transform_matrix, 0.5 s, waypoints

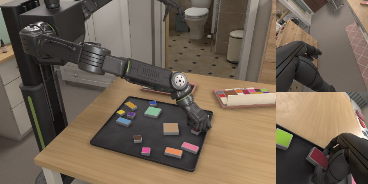R 709 -272 858, 0 -1 -100, 90 -44 0, 13, tips 14 21 90, 14 57 92, 5 37 58, -8 34 52, -18 33 47. L 539 359 1091, 0 0 -100, -98 -20 0, 81, tips 13 10 103, 18 -89 104, 3 -90 105, -11 -90 102, -24 -88 86. Base. Camera 704 -1089 1496, -22 83 -50, 97 23 -5
right matrix: 0.444 0.896 0.002 0.709 0.896 -0.444 -0.006 -0.272 -0.004 0.004 -1.000 0.858; gripper: 0.013; thumb: 0.014 0.021 0.090; index: 0.014 0.057 0.092; middle: 0.005 0.037 0.058; ring: -0.008 0.034 0.052; little: -0.018 0.033 0.047
left matrix: 0.202 -0.979 -0.002 0.539 -0.979 -0.202 0.004 0.359 -0.005 0.001 -1.000 1.091; gripper: 0.081; thumb: 0.013 0.010 0.103; index: 0.018 -0.089 0.104; middle: 0.003 -0.090 0.105; ring: -0.011 -0.090 0.102; little: -0.024 -0.088 0.086
base: 0.000 0.000 0.000

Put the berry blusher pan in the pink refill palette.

right matrix: 0.444 0.896 0.002 0.685 0.896 -0.444 -0.005 -0.212 -0.004 0.004 -1.000 0.903; gripper: 0.000; thumb: 0.015 0.027 0.088; index: 0.015 0.050 0.089; middle: 0.005 0.037 0.054; ring: -0.008 0.034 0.049; little: -0.018 0.034 0.044
left matrix: 0.202 -0.979 -0.001 0.538 -0.979 -0.202 0.004 0.359 -0.005 0.000 -1.000 1.092
base: 0.000 0.000 0.001
